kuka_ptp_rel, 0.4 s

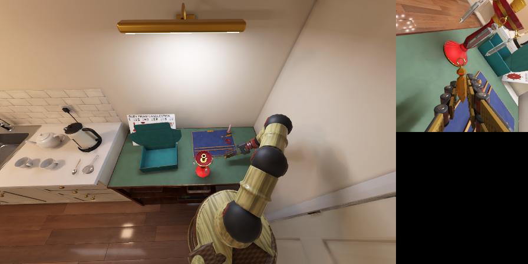R joints 54 57 28 72 42 76 -37, 448 -263 116, 18 85 -50, 66 28 70, 16. Torso joints 414. Base. Camera 48 154 1080, 58 -24 -78, -38 -93 0

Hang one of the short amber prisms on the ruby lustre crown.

PTP_REL {A1 5.62, A2 -1.02, A3 3.78, A4 7.66, A5 10.60, A6 3.00, A7 10.29}
GRIP(0.1)
